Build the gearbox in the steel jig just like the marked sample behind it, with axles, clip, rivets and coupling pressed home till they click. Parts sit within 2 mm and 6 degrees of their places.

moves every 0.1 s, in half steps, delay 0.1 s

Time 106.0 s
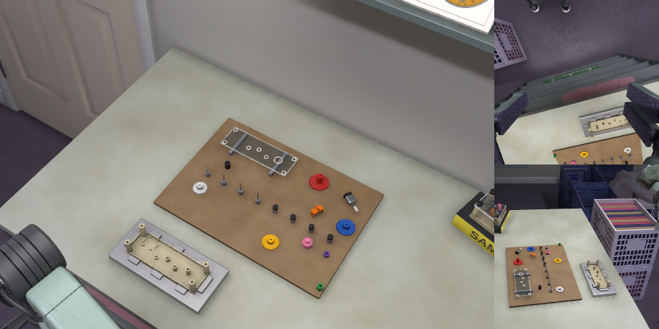C553 R436719334500600500436500577120e492696273

hold
R500494500
R500482500e500482500
R500468500e500466500
R500464500e502462499
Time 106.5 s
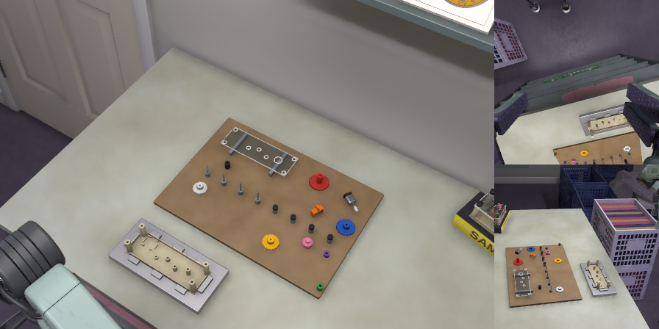C553 R436716334500600500436500577120e491692274

R500474500e502472499
hold
hold
hold
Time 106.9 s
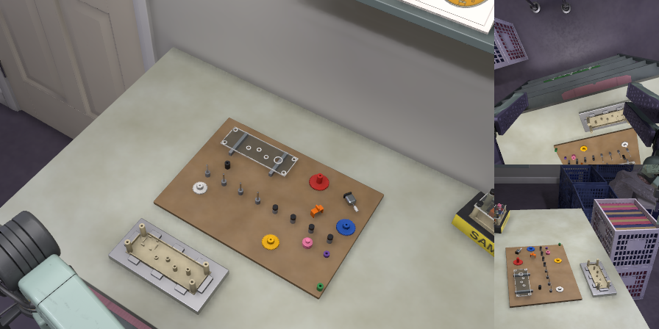C553 R436712334500600500436500577120e492689273

hold
hold
B501500500
B508501502
B518503505
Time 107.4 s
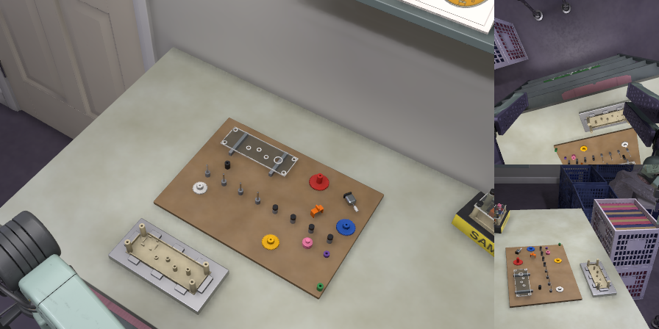C553 R436712335500600500436500577120e492689274

B531506509
B542508512
B551509515
B556510516
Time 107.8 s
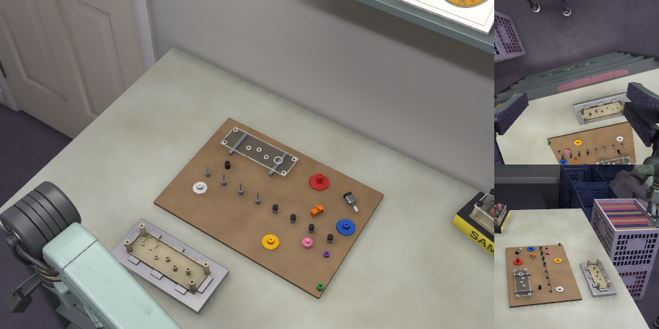C553 R442712347500600500434500575120e498689285

B562511518
B565512518
B566512519
B564512518
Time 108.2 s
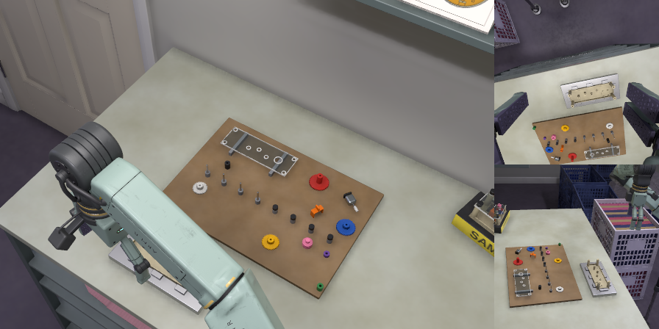C553 R451712372500600500430500571120e510689312

B560511517
B555510516
B547508514
B538506511
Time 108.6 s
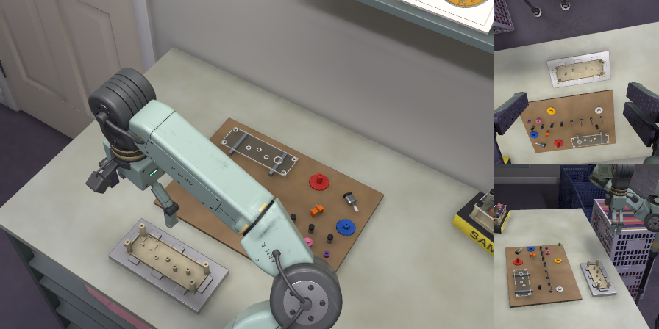C553 R459713395500600500426500567120e521689339

B527505508
B515503505
hold
hold
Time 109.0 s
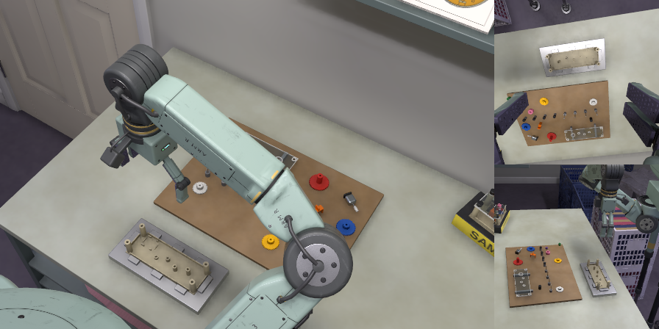C553 R462712405500600500425500566120e526689353

hold
hold
hold
hold
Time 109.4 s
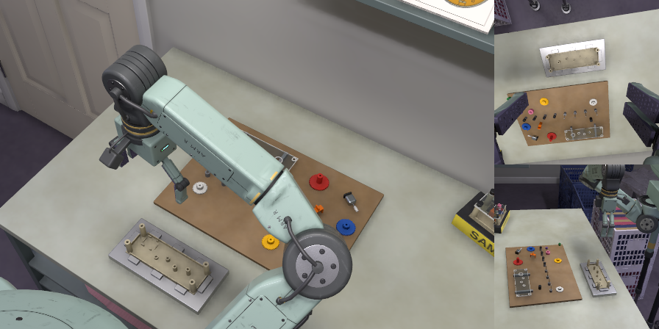C553 R461712404500600500425500566120e525689352

hold
R507514517500514500460
R514532536500530500460
R519546553500540500460
R525556566500546500460
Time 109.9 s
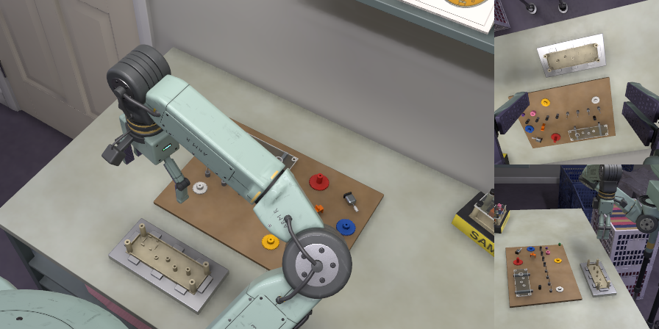C553 R463715408500600500432500573116e526689353

R527564574500548500460
R530570579502552499460
R528570579502554499460
R528570579502556499460
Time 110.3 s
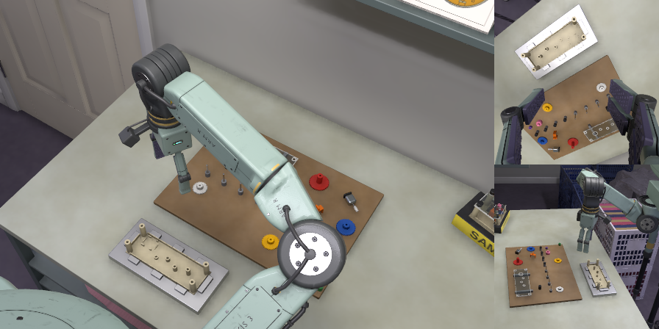C553 R468729423500600499462501592081e525692357

R529572581502558499460
R531570581502558499460
R527562574504556499462
R525556566504554499500
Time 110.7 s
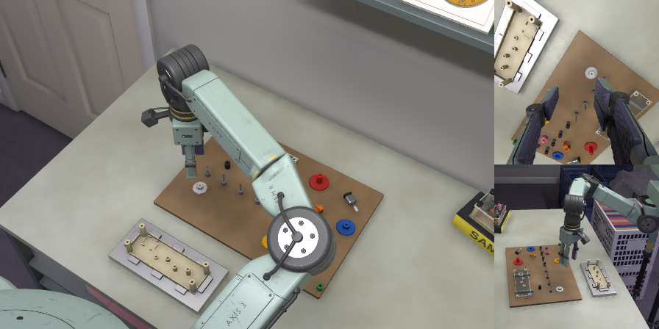C553 R475744440500600499503501600045e521697365

R520548557502550499500
R518542549502546499500
R513534538502542499500
R510524528502536499500
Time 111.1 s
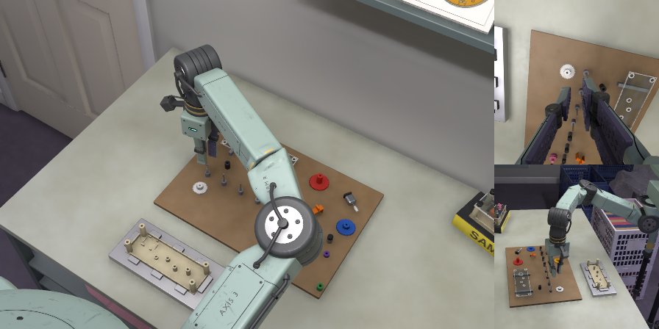C553 R479755452500600499540501592016e517702371

R506512515502522499500
hold
R500500500
hold
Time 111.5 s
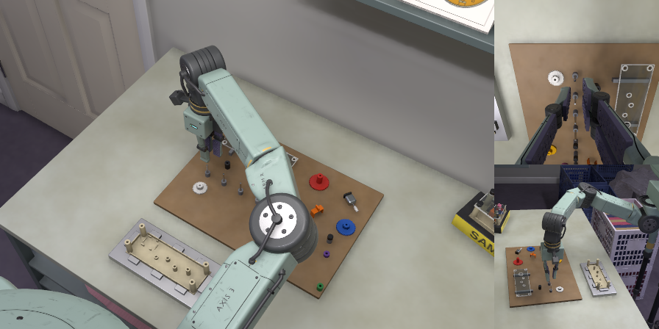C553 R481758456500600499555500583016e516704373

hold
R500514500
R499528498
R499534496
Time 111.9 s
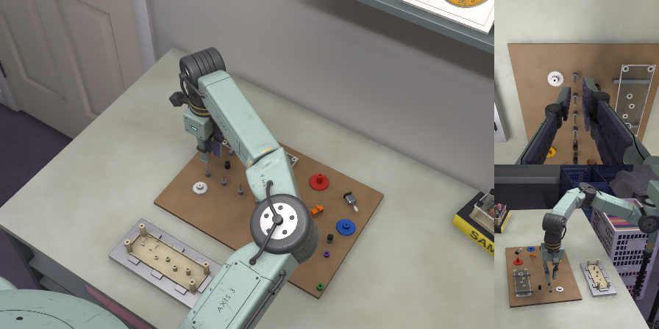C553 R481760456500600500555500584016e516704373

R499532496
R499528496
R499526498
R500524500
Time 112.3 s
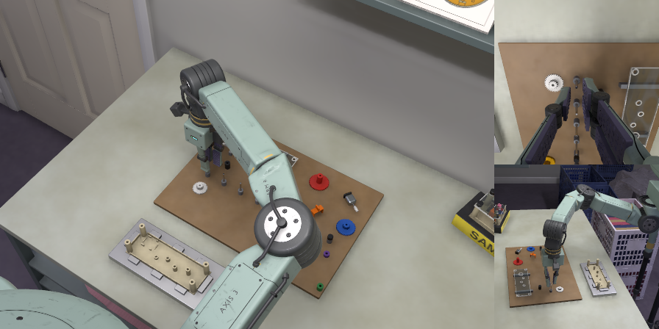C553 R481766455500600500555500584016e518707373

R500520500
R500512500
hold
hold
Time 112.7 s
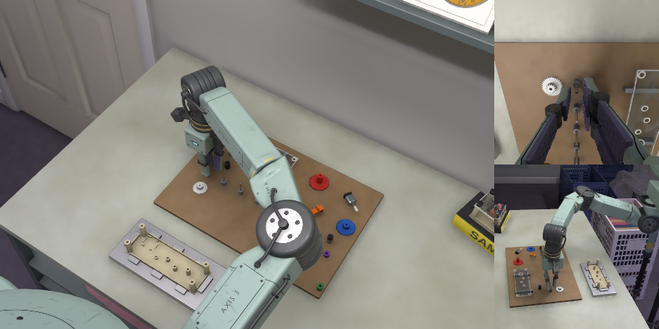C553 R481770455500600500555500584016e518709373

hold
hold
R500500500500500500484
hold
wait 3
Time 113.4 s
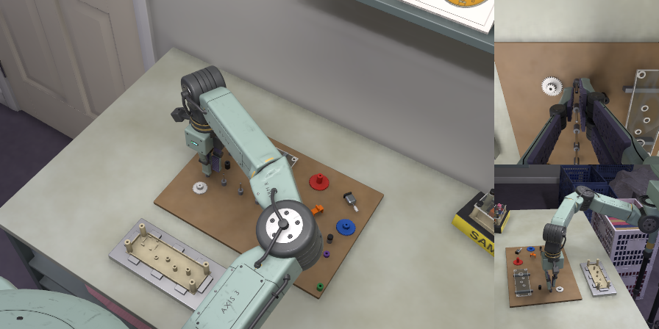C553 R481770455500600500555500584004e518709373

hold
hold
hold
R500488500
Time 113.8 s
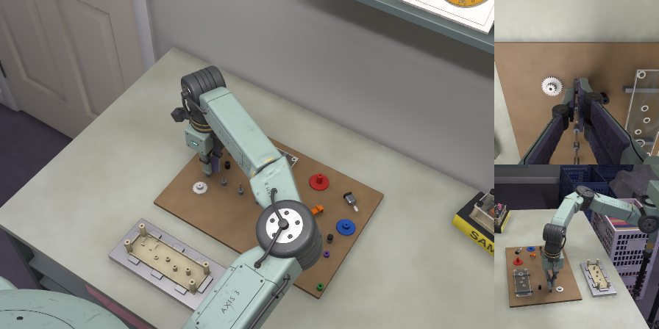C553 R481770455500600500555500584003e518709373

R500464500
R497440497
R495422489
R487424466
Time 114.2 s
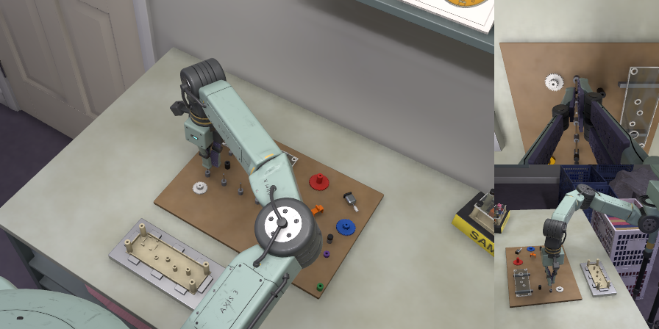C553 R480763455500600500555500584003e518706373

R472446435e526482466
R461470411e538490456
R458488400e539488452
R455498396e536500459
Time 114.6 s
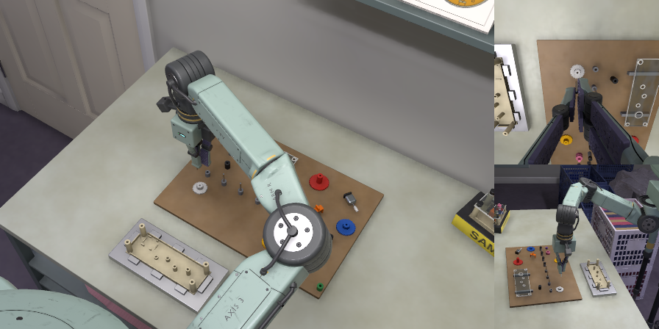C553 R474751440501600501555499584003e524699363

R455500398e535516468
R455502396e529512469
R455502396
R457508404
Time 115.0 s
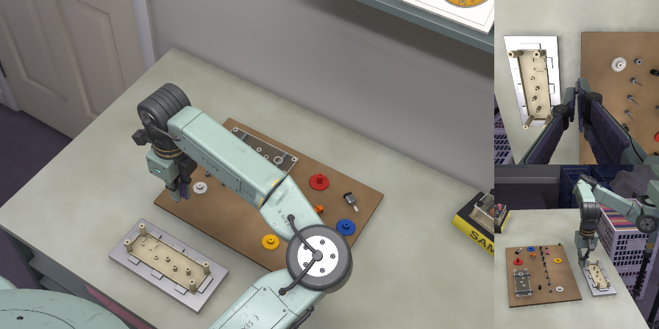C553 R466750421500600501555499584003e529700357

R461518413
R471534433
R483548461
R492552486
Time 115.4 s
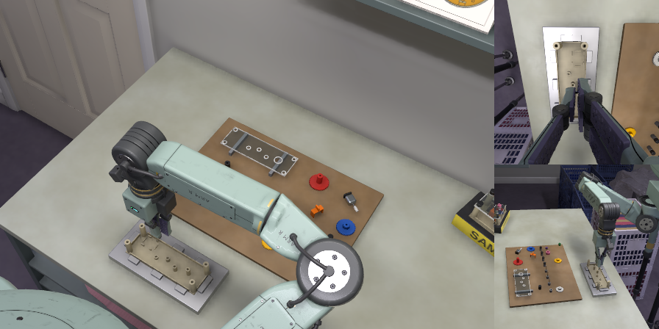C553 R458754403501600501555499584003e532699352

R496546495
R499530498
hold
hold
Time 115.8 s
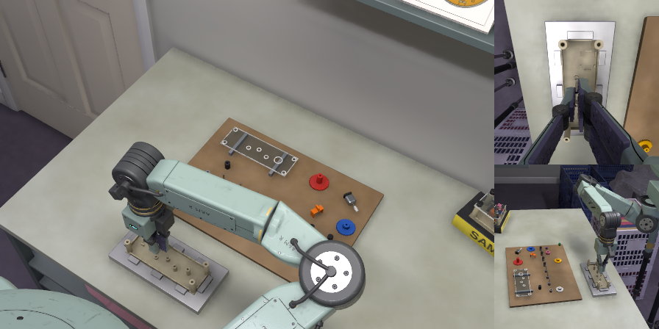C553 R457763401500600500555500584003e533703353

hold
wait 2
R500502500
R498504501502500501500
R498510499
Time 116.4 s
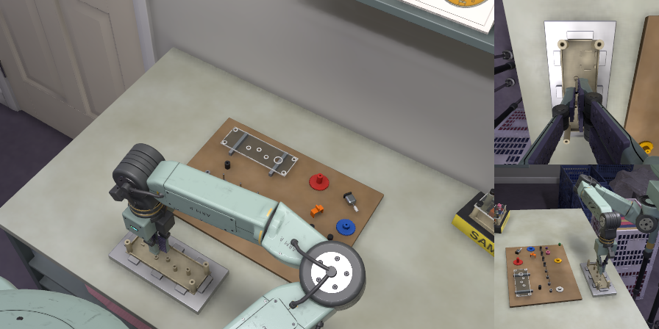C553 R457764401500600500555500584003e533703353

R499514498
R500518500
R500516500
R500510500
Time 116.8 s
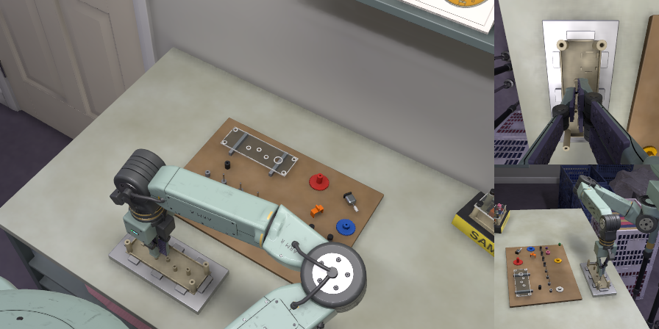C553 R456767401499600501555500584003e534704353

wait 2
R500506500
R500510500
R500514500
R500518500
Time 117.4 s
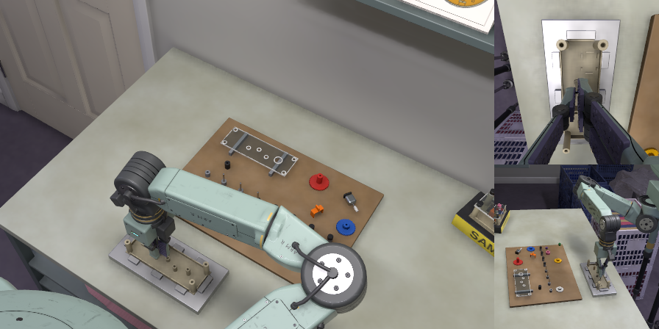C553 R456768401499600501555499584002e534705353

hold
hold
R502508499
R502502499
R502498499
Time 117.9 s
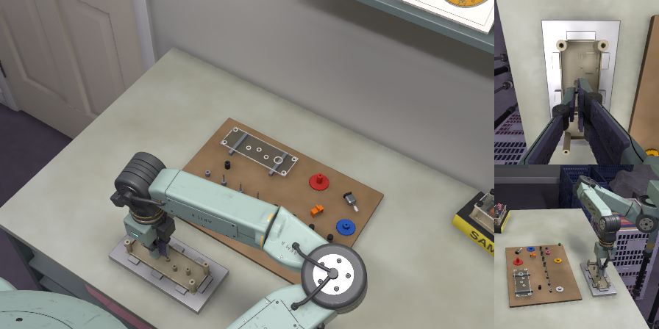C553 R456768401499600502555499584002e534705353

R500496500
hold
R500496500
hold
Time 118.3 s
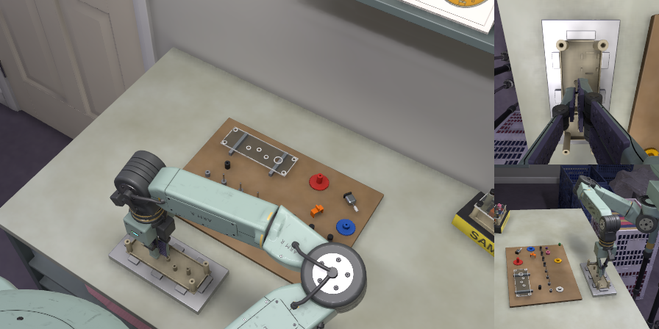C553 R456767401499600501555500584003e534705353

hold
hold
R500504500
R500506500500500500510
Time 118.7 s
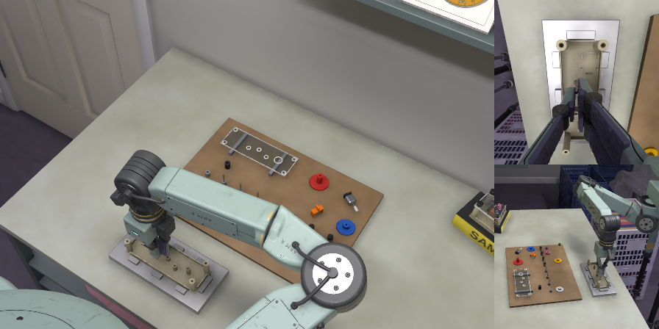C553 R457767401499600501555500584003e534704353

R500506500500500500507
R500502500
hold
R500496500500500500509
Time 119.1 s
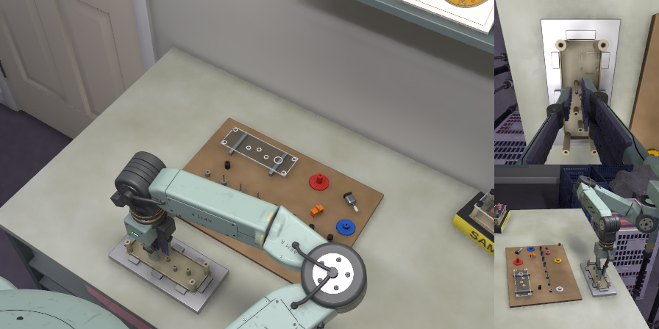C553 R457768401499600501555500584013e534705353

R500478500
R501458504
R511448526
R520452550
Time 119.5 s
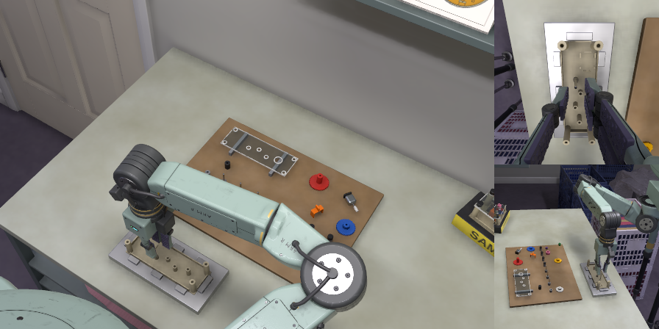C553 R457762402499600501555500584022e534703352

R530468577
R535486590
R540496601
R542500598499500498500
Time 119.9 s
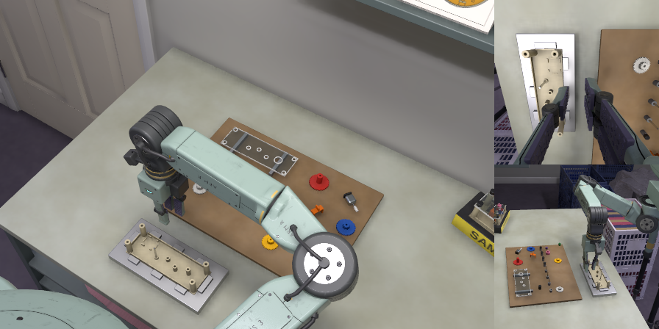C553 R464756419499600500555500584022e531702356

R539504597
R539510595
R534522586
R530536571
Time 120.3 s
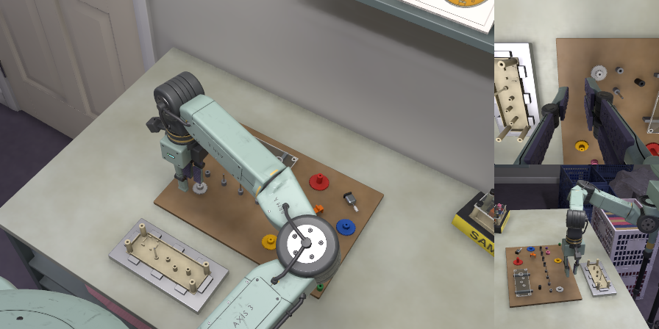C553 R472757439499600499555501584022e525705365

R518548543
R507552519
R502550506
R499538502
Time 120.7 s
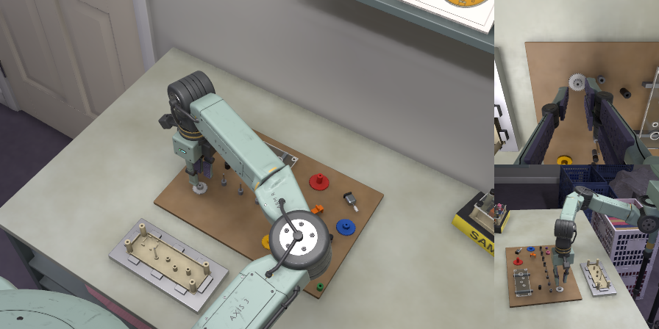C553 R475767447500600499555501584022e523711370

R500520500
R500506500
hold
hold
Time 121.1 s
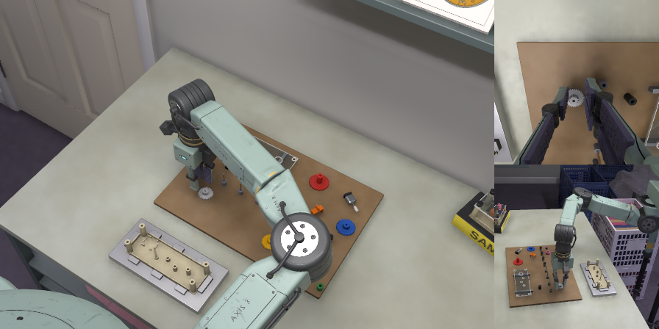C553 R475771447500600500555500584022e523713370

hold
R500478500
R503456497
R517452481
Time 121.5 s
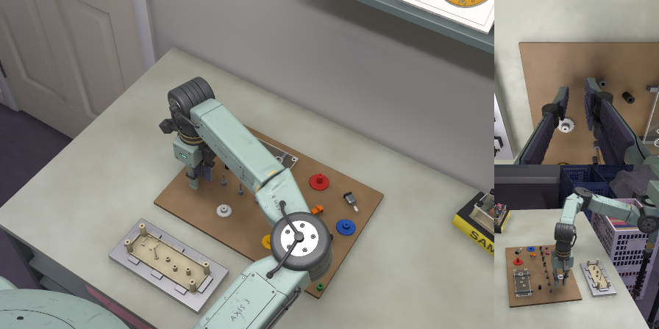C553 R475768447500600500555500584022e523712370

R532470466
R531504469
R519534478
R508544492
